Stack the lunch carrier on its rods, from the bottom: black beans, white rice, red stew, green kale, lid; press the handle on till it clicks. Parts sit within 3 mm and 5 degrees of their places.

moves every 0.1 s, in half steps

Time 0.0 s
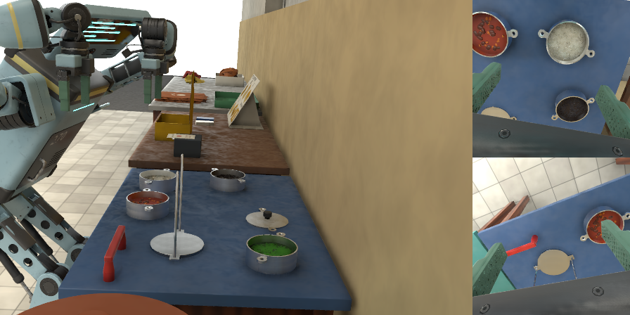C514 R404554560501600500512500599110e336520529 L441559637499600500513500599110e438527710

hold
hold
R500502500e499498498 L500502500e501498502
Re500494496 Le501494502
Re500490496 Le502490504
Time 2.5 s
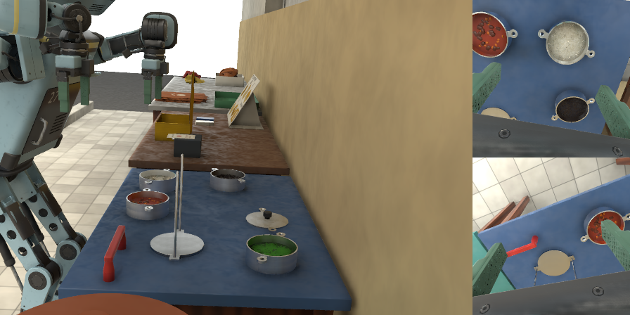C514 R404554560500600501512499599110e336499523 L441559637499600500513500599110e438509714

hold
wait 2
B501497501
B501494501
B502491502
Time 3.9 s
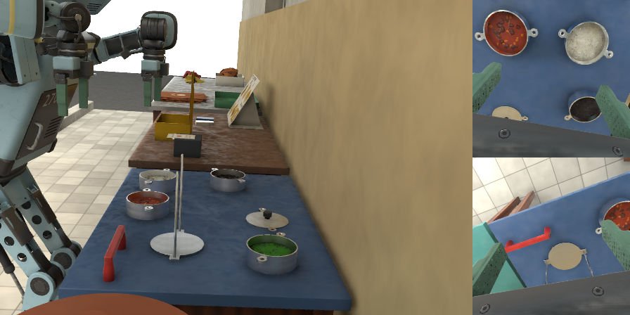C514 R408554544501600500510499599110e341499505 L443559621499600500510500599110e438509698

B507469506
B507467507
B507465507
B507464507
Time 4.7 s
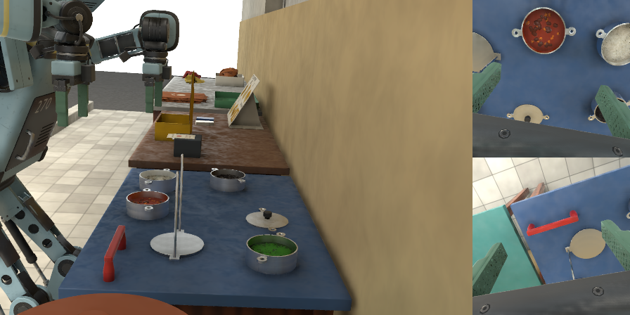C514 R416554516501600501506499600110e351499474 L448559595499600500506500600110e439509672

B509460508
B508460508
B508460508
B508460508
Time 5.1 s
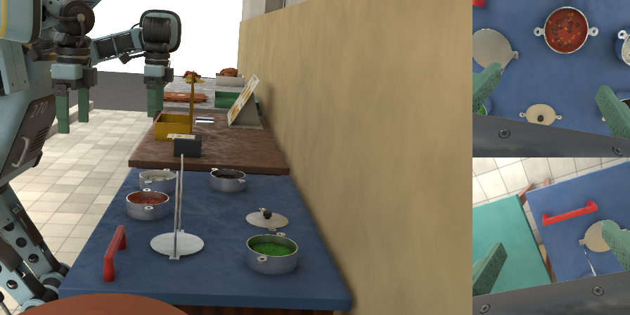C514 R422554498501600501503499600110e358499453 L452559578499600500503500600110e441508653

B508461507
B508462507
B508463507
B508464507
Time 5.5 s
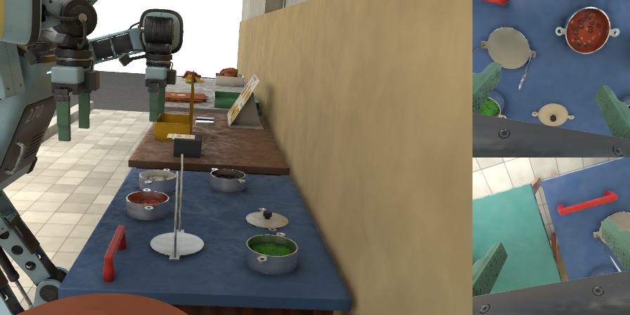C514 R426554485501600501501499600110e363499441 L455559565499600500501500600110e442508642

B507466507
B507467507
B507469506
B506471506
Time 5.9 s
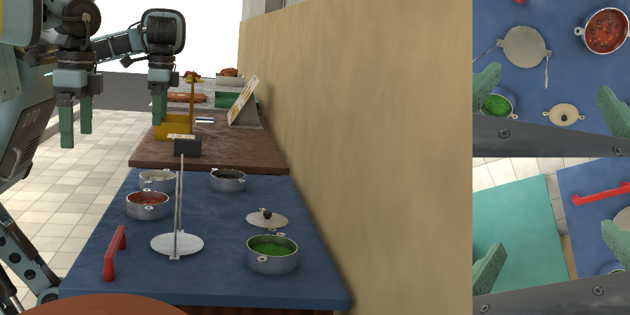C514 R431554472501600501499499600110e369499426 L458559553499600500499500600110e444508629

B505473505
B505476505
B505478504
B504480504
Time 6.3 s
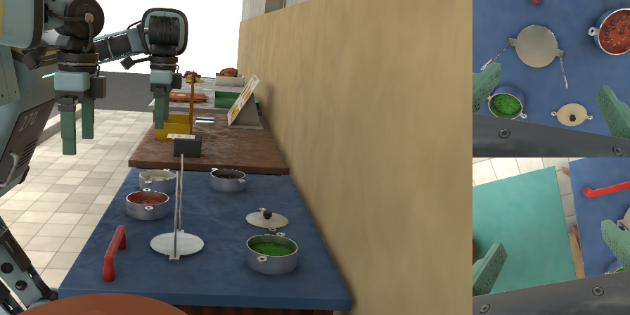C514 R435554463501600501498499600110e373499416 L460559544499600500498500600110e446508620

B503483503
B503486503
B502489502
B502492502
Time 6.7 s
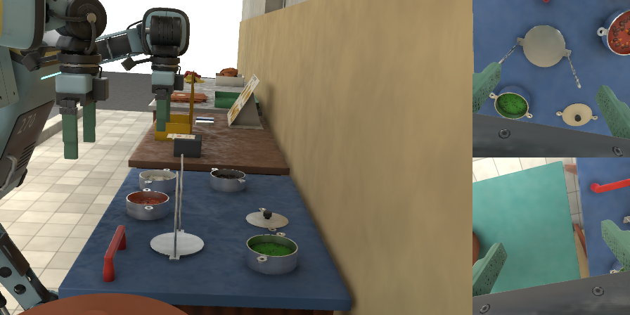C514 R437554457501600501497499600110e376499410 L462559538499600500497500600110e446508614

B501495501
hold
hold
hold
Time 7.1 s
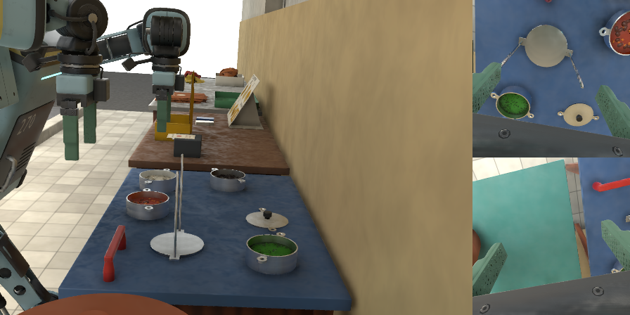C514 R437554456501600501497499600110e376499409 L462559537499600500497500600110e447508613

hold
hold
hold
hold
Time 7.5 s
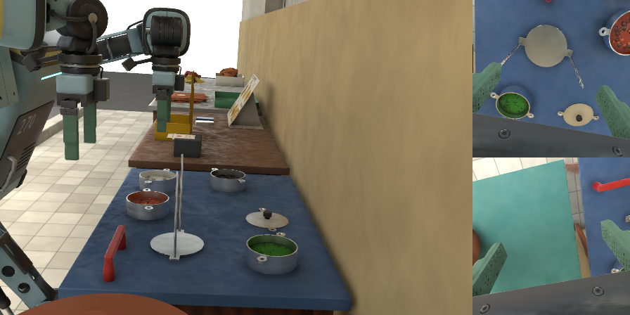C514 R437554456501600501497499600110e376499409 L462559537499600500497500600110e447508613

L497500499499498503500
L492502496496494506500
L490504495492490509500e500504506
L486504494490488514500e502502512
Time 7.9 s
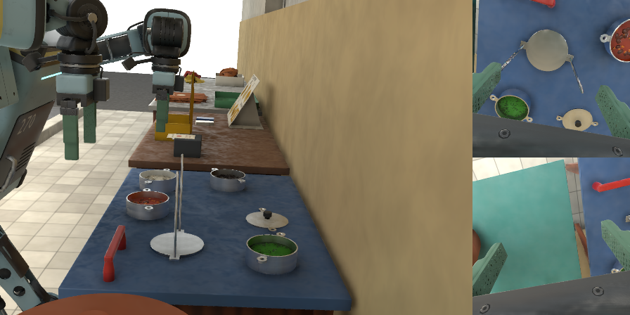C514 R437554456501600501497499600110e376499409 L461559537496600497493503600110e447509614

L482502491488484516500e502504512
L480502490487480519500e501506516
L477500486485476524500e501506516
L476496483483472526500e500508521
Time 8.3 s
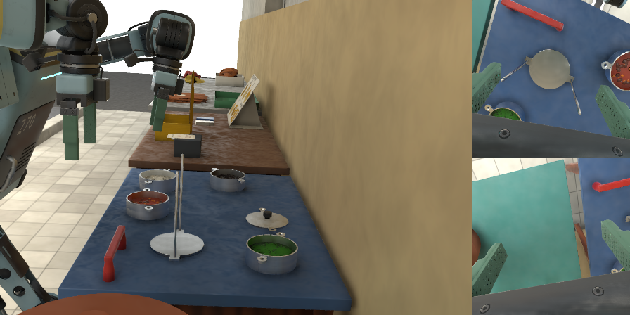C514 R437554456501600501497499600110e376499409 L457559534483597485477510597110e447510617

L475492481483470531500e501514523
L472488479482466535500e502516525
L476482478481462540500e500516527
L478476478481458544500e500518532
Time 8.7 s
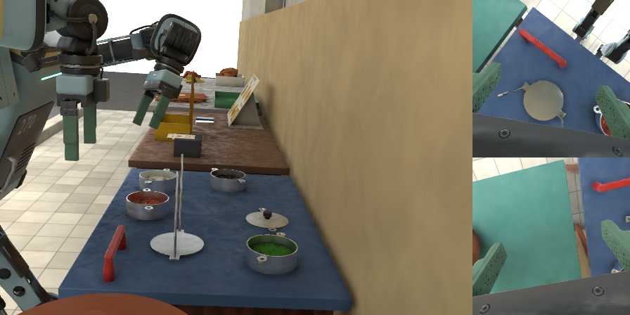C514 R437554456500600501497499600110e376499409 L451557530465587467450513586110e447513622

L483464474480454548500e498514532
L488464476482450554500e498520534
L499454477483448558500e496518535
L508446479485448564500e496518533
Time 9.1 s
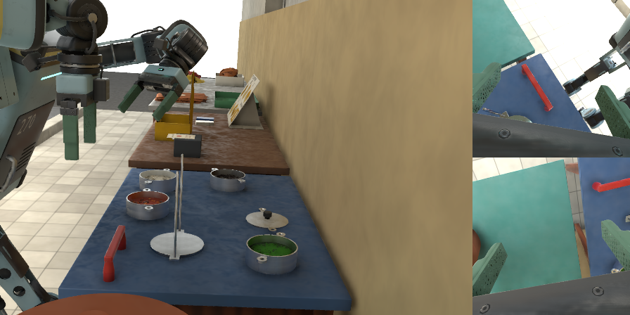C514 R437554456501600501497499600110e376499409 L449548525452564440421497561110e446516629

L520442483485446570500e495520535
L534442487484444574500e494526540
L549440495485444578500e492526540
L564442503487446584500e489522539
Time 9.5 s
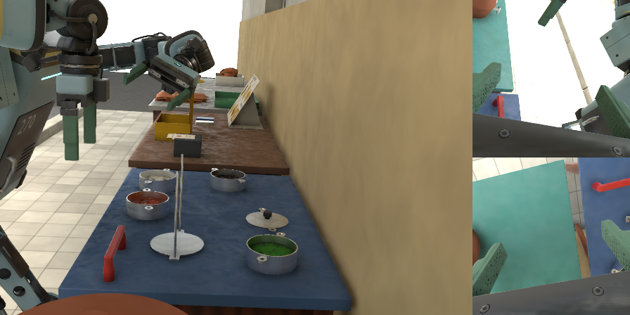C514 R437554456500600501497499600110e376499409 L456536522456530416416454528110e445521638

L577442511486446588500e488522540
L591456523486446595500e486526542
L602466537485446597500e484526543
L612480548484448600500e484526541
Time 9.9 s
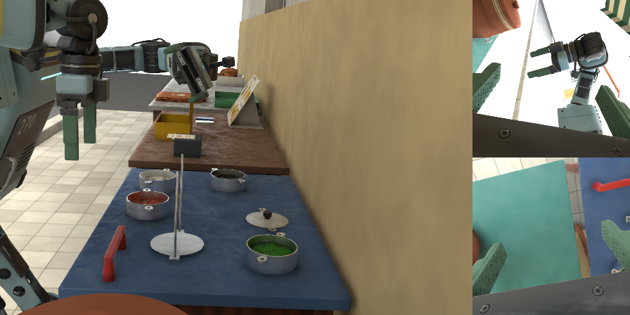C514 R437554456501600501497499600110e376499409 L475526527484499401459409508110e442525646

L616496560480450603500e480524542
L617516572479452605500
L615528583477454606500
L607550592474456609500
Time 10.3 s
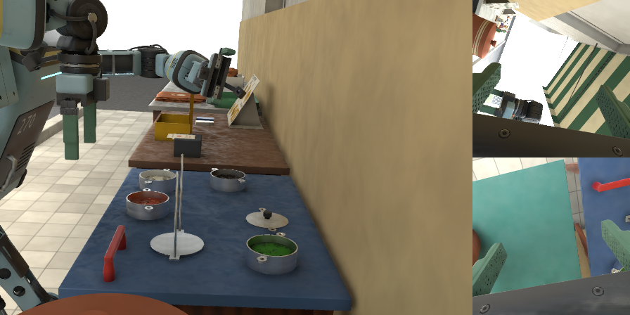C514 R437554456501600501497499600110e376499409 L501528542526488404531407520110e437531655

L597568599472456608500
L587588607474454603500
L580604619485448591500
L569614629504446572500e473502534
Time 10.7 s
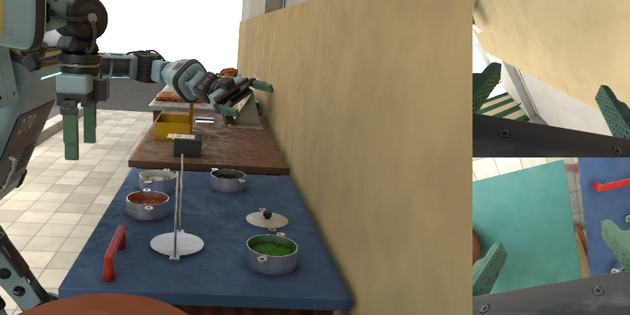C514 R437554456501600501497499600110e376499409 L522550569564511424573461556110e430535665

L553614632521452554500e476498529
L534606634532460542500e478496524
L521596636541466535500e480492521
L504590637543472535500e480492521
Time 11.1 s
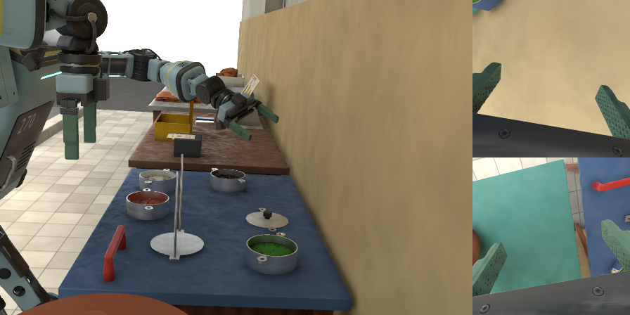C514 R437554456501600501497499600110e376499409 L528570594574544449567467567110e427534669

L488582634541476535500
L474570628539480536500
L461562620535486537500
L451556610531490538500
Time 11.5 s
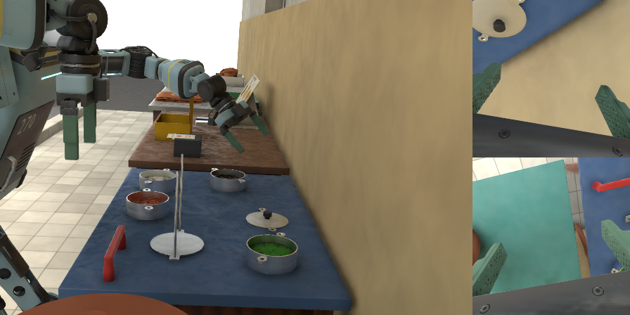C514 R437554456501600501497499600110e376499409 L523586622563574475566466567110e422532673

L446550601527492538500
L441542590522494537500
L438534581518496536500
L437526571515498535500
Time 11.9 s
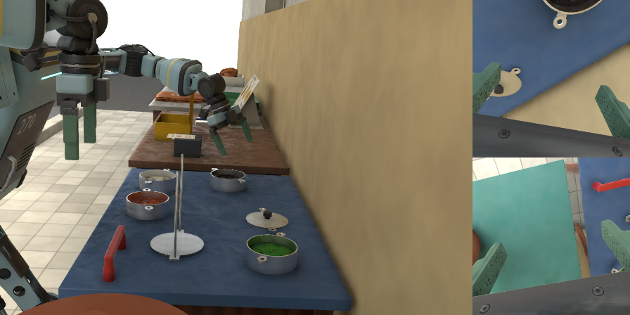C514 R437554456501600501497499600110e376499409 L510595642541591491572474565110e418531677

L438520562513498534500
L441516552510500530500
L445512545507502527500
L449508537504502526500
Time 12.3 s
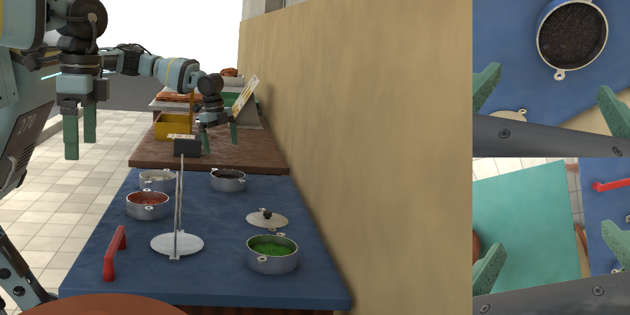C514 R437554456501600501497499600110e376499409 L496599655517599498577488563110e414531680

L455506531504500524500e491494505
L460504525502500520500e493492504
L467502521503502516500e491496505
L476500516502502512500e496494501
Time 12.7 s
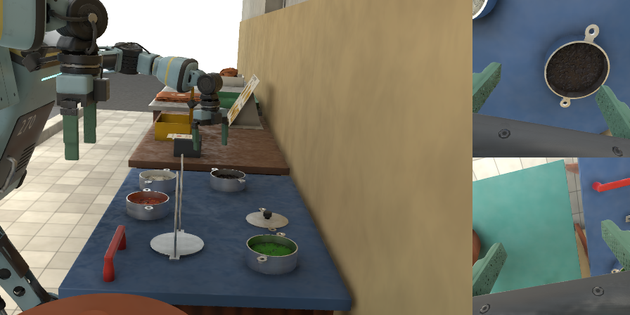C514 R437554456501600501497499600110e376499409 L488600660504600500578497562110e412530680

L482500510501500508500e498496501
L489500506499500504500
hold
hold
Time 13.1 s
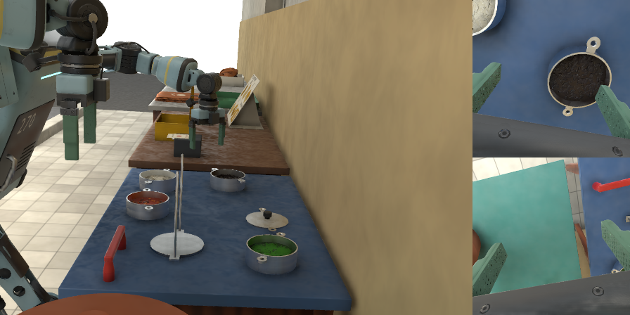C514 R437554456500600501497499600110e376499409 L485600661500600500579500562110e412529681

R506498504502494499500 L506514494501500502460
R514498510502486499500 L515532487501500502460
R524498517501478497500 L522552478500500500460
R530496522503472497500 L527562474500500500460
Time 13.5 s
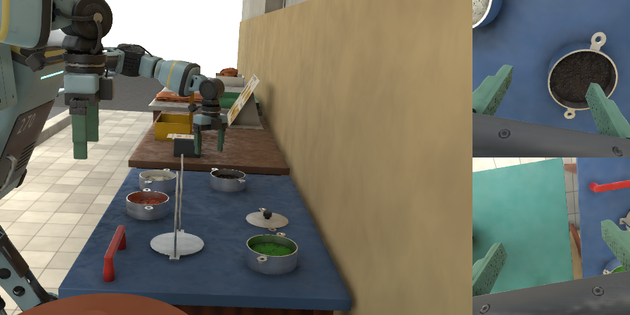C514 R440553458501600502487499599110e379497410 L488606659500600500579500562078e416532678

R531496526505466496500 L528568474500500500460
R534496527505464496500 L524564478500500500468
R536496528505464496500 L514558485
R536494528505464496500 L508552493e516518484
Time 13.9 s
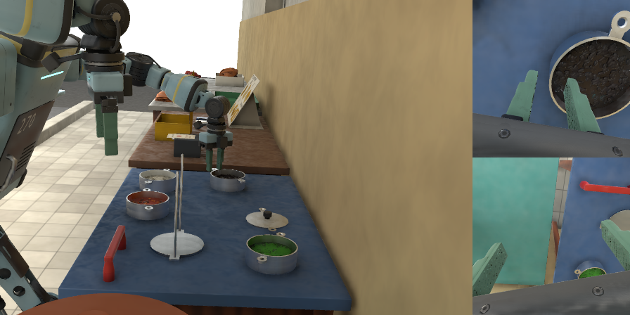C514 R447552464503600506462496592110e386493413 L493620654499600500579501562032e423539672

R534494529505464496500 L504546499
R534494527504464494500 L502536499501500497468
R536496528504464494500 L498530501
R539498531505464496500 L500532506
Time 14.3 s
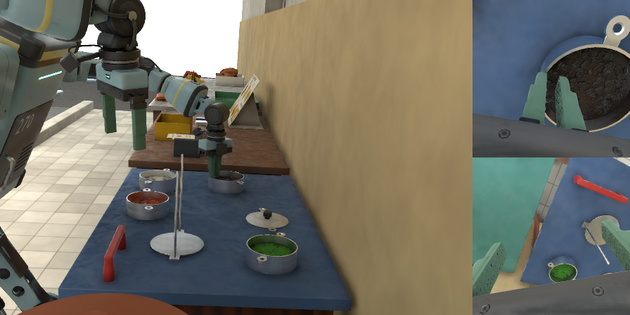C514 R455551470504599511436494576110e395490417 L493624652500600500579500562000e424540671

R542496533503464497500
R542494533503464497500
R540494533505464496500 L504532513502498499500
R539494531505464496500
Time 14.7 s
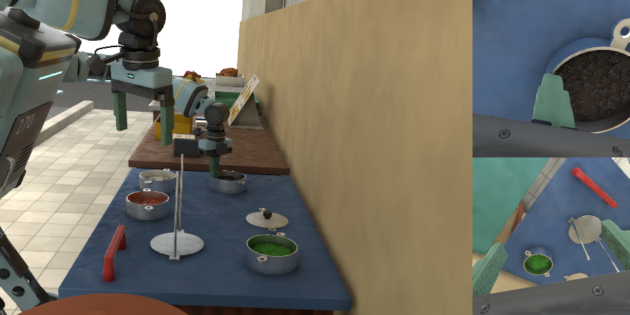C514 R461550475503599514419494559110e401489421 L493624652499600499578501562000e425540671

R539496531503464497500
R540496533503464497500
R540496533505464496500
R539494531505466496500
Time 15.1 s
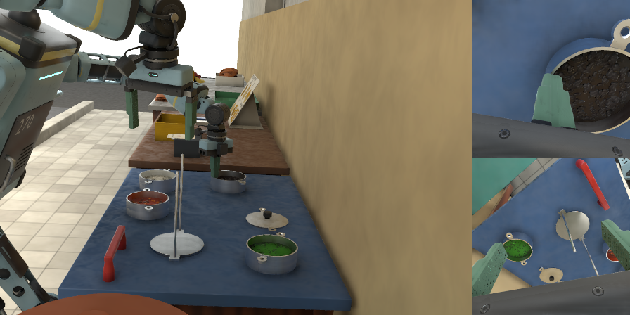C514 R469549481502598518406495534110e409488425 L493624652499600499578501562000e425540670

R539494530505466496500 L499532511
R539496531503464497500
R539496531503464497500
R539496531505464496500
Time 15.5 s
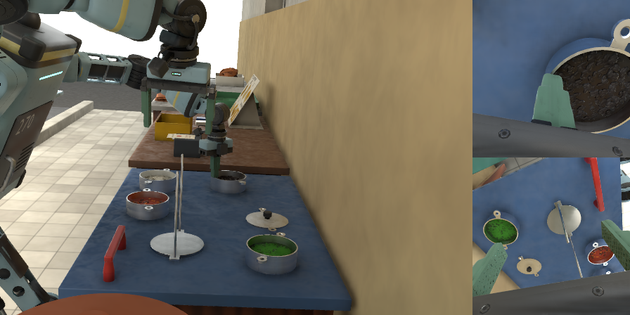C514 R476548487499598521400497508110e416489430 L493624652500600500578501562000e425540671

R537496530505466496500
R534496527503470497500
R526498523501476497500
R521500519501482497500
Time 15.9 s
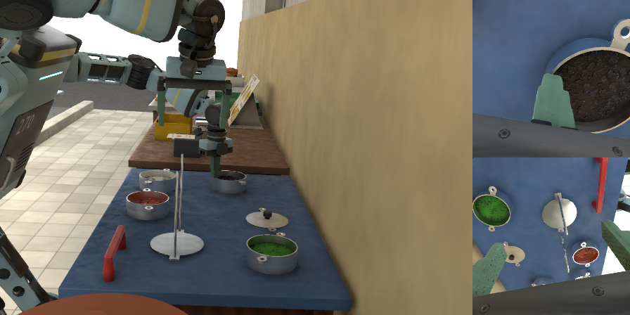C514 R482547492496597524401500485110e423490435 L493624652500600499578501562000e425540671

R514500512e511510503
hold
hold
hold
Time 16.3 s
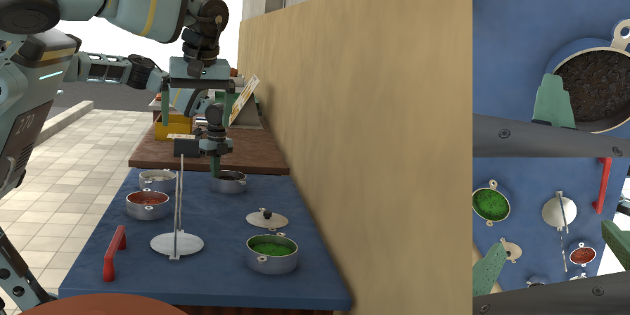C514 R483546493496597524402501482110e424492435 L493624652500600500578500562000e425540670

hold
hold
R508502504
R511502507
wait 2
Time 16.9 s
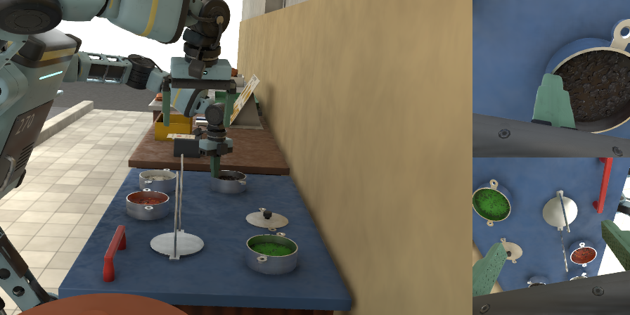C514 R484546494496597524402501482110e425492436 L493624652500600500578500562000e425540670

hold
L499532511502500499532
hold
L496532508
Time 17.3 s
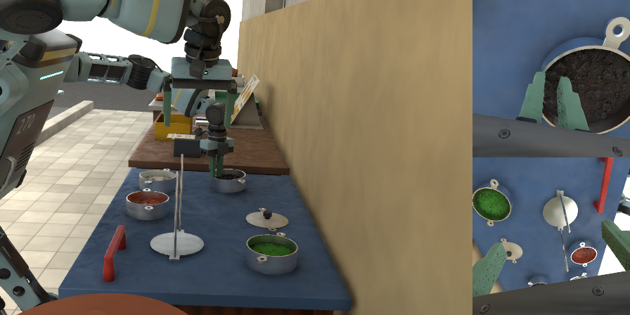C514 R484546494496597524402500482110e425492436 L494624654501600500578500563023e425540671

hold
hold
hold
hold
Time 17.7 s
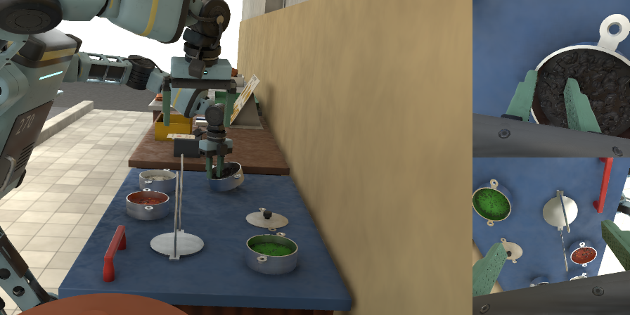C514 R484546494496597524402501482110e425492436 L493625653499600500578501562032e424540670

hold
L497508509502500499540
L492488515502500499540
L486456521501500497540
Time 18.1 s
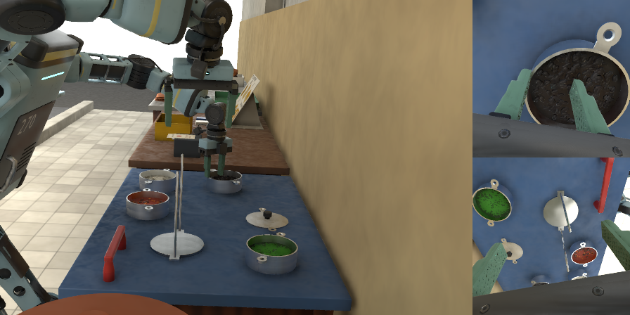C514 R485547494496597524402500482110e425492436 L492623655499600500578501562053e423540672

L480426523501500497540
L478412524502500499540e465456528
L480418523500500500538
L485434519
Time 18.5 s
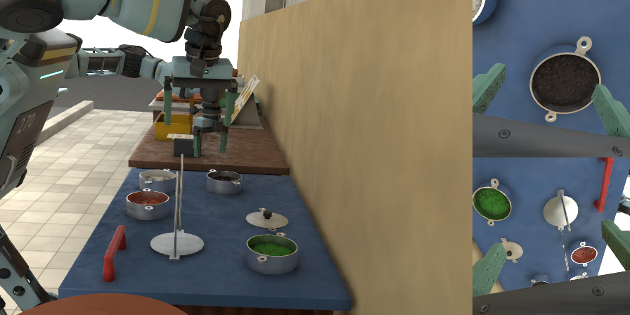C514 R484546494496597524402500482110e425491436 L488603660500600500578500562110e414531679

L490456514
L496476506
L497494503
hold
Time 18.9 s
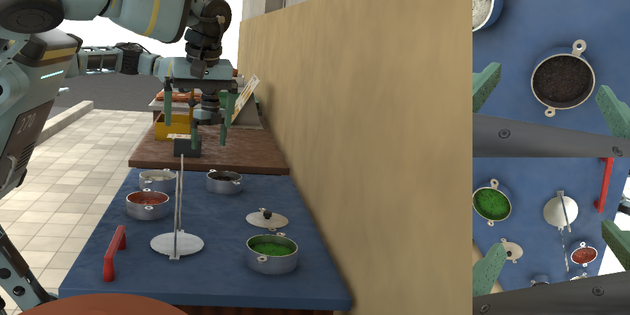C514 R484546494496597524402500482110e425491436 L487600661500600500578500562110e413530680

hold
hold
hold
L503516489500502500460
L505532475500506500460
